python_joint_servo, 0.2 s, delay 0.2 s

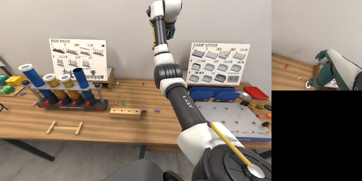R joints 81 24 55 -9 -99 19, 605 -517 406, 0 0 -100, 70 -71 0, 73, tips 15 3 124, 24 90 125, 6 91 125, -10 41 66, -21 39 59. Torso joints 344. Base. Head -28 42. Camera 85 -44 649, 63 -35 -70, -47 -88 2
arm.servo_j([1.406, 0.418, 0.956, -0.164, -1.730, 0.333])
arm.gripper.move(0.073)
arm.move_thumb(0.015, 0.003, 0.124)
arm.move_index(0.024, 0.090, 0.125)
arm.move_middle(0.006, 0.091, 0.125)
arm.move_ring(-0.010, 0.041, 0.066)
arm.move_little(-0.021, 0.039, 0.059)
torso.move(0.344)
base.move(0.000, 0.000, 0.000)
head.move(-0.487, 0.733)

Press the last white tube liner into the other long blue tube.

arm.servo_j([1.082, 0.509, 1.233, -0.157, -1.810, 0.620])
arm.gripper.move(0.072)
arm.move_thumb(0.015, 0.002, 0.124)
arm.move_index(0.023, 0.091, 0.125)
arm.move_little(-0.022, 0.039, 0.059)
